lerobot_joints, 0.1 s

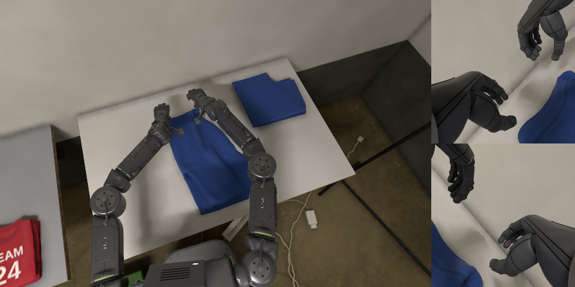R joints 88 28 -94 49 92 -25 -1, 781 -176 95, 36 15 -92, 85 35 39, 28, tips 13 19 104, 18 60 105, 4 60 105, -10 60 102, -23 62 91. L joints 89 1 -96 51 42 -45 64, 745 -53 96, 38 -7 -92, -91 16 -39, 29, tips 12 -19 105, 17 -60 105, 4 -60 105, -10 -60 102, -23 -62 92. Torso joints 596. Base. Camera 145 -97 1080, 38 -11 -92, -27 -96 1
{"right_j1.pos": 88.1, "right_j2.pos": 27.6, "right_j3.pos": -93.6, "right_j4.pos": 49.4, "right_j5.pos": 92.5, "right_j6.pos": -25.5, "right_j7.pos": -1.0, "right_grip.pos": 35, "right_thumb_x.pos": 12.7, "right_thumb_y.pos": 18.8, "right_thumb_z.pos": 104.4, "right_index_x.pos": 17.6, "right_index_y.pos": 59.8, "right_index_z.pos": 105.1, "right_middle_x.pos": 3.6, "right_middle_y.pos": 59.9, "right_middle_z.pos": 105.3, "right_ring_x.pos": -10.5, "right_ring_y.pos": 60.0, "right_ring_z.pos": 102.0, "right_little_x.pos": -23.4, "right_little_y.pos": 61.6, "right_little_z.pos": 91.4, "left_j1.pos": 89.0, "left_j2.pos": 1.2, "left_j3.pos": -95.9, "left_j4.pos": 50.6, "left_j5.pos": 41.7, "left_j6.pos": -44.7, "left_j7.pos": 63.9, "left_grip.pos": 36, "left_thumb_x.pos": 12.3, "left_thumb_y.pos": -18.5, "left_thumb_z.pos": 104.8, "left_index_x.pos": 17.4, "left_index_y.pos": -59.9, "left_index_z.pos": 105.2, "left_middle_x.pos": 3.5, "left_middle_y.pos": -60.1, "left_middle_z.pos": 105.2, "left_ring_x.pos": -10.3, "left_ring_y.pos": -60.0, "left_ring_z.pos": 102.1, "left_little_x.pos": -23.3, "left_little_y.pos": -62.0, "left_little_z.pos": 91.6, "t1.pos": 596.3, "forward.pos": 0.0, "left.pos": 0.0, "turn_left.pos": 0.0}

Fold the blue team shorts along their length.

{"right_j1.pos": 90.6, "right_j2.pos": 27.7, "right_j3.pos": -94.3, "right_j4.pos": 50.3, "right_j5.pos": 92.4, "right_j6.pos": -30.7, "right_j7.pos": 0.6, "right_grip.pos": 35, "right_thumb_x.pos": 12.6, "right_thumb_y.pos": 19.3, "right_thumb_z.pos": 104.1, "right_index_x.pos": 17.7, "right_index_y.pos": 59.7, "right_index_z.pos": 105.1, "right_middle_x.pos": 3.7, "right_middle_y.pos": 60.3, "right_middle_z.pos": 105.4, "right_ring_x.pos": -10.3, "right_ring_y.pos": 59.8, "right_ring_z.pos": 101.9, "right_little_x.pos": -23.3, "right_little_y.pos": 61.6, "right_little_z.pos": 91.4, "left_j1.pos": 90.6, "left_j2.pos": 1.3, "left_j3.pos": -94.5, "left_j4.pos": 51.0, "left_j5.pos": 47.3, "left_j6.pos": -47.7, "left_j7.pos": 59.4, "left_grip.pos": 35, "left_thumb_x.pos": 12.3, "left_thumb_y.pos": -18.8, "left_thumb_z.pos": 104.8, "left_index_x.pos": 17.3, "left_index_y.pos": -59.7, "left_index_z.pos": 105.1, "left_middle_x.pos": 3.6, "left_middle_y.pos": -60.1, "left_middle_z.pos": 105.2, "left_ring_x.pos": -10.3, "left_ring_y.pos": -60.6, "left_ring_z.pos": 102.0, "left_little_x.pos": -23.3, "left_little_y.pos": -62.0, "left_little_z.pos": 91.5, "t1.pos": 596.3, "forward.pos": 0.1, "left.pos": 0.1, "turn_left.pos": 0.0}
